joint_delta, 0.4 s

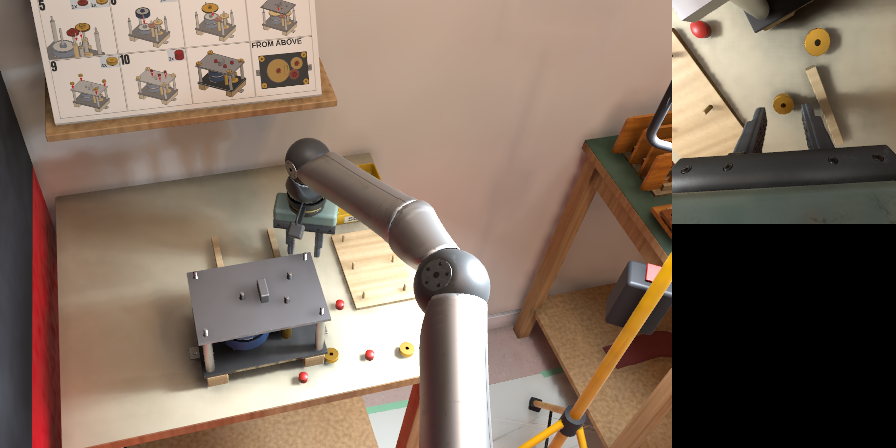R joints 43 69 57 58 -54 76 -137, 682 -232 47, 0 0 -100, 64 77 0, 39. Torso joints 532. Base. Camera -40 268 1100, 52 -41 -74, -56 -82 6

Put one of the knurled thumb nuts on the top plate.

R501515488511493472506500 B500500500
